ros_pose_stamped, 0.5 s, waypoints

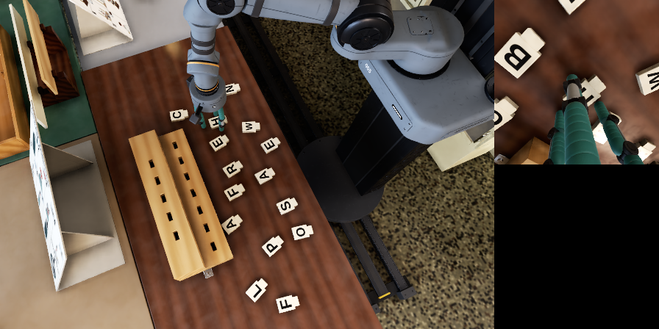R 516 -204 18, 0 0 -100, -100 5 0, 54. Base. Camera 634 344 1013, -15 -34 -93, -92 39 1
pose: {position: {x: 0.5160, y: -0.2044, z: 0.0177}, orientation: {x: -0.691, y: 0.723, z: 0.001, w: 0.000}}
gripper: {position: 0.0535}
base: {forward: 0.0000, left: 0.0000, turn_left: 0.000}

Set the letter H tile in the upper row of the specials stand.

pose: {position: {x: 0.5163, y: -0.2046, z: 0.0137}, orientation: {x: -0.690, y: 0.724, z: 0.002, w: 0.000}}
gripper: {position: 0.0355}
